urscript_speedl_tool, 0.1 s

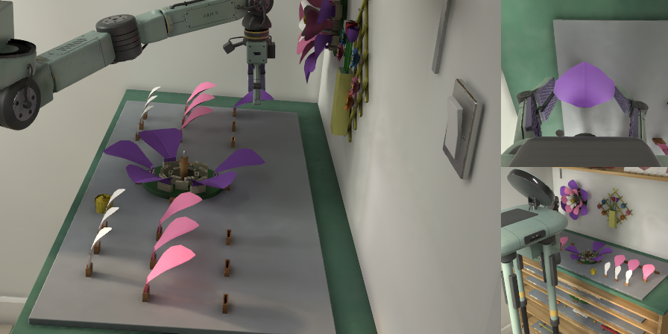R 65 621 1977, 8 100 1, 1 1 -100, 94. Base. Camera 695, 3 39 92, 100 -8 0

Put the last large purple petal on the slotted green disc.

speedl(in_tool([0.000, 0.000, 0.000, 0.00, 0.00, 0.00]), a=5)
rq_move(44)
set_base([0.000, 0.000, 0.00])
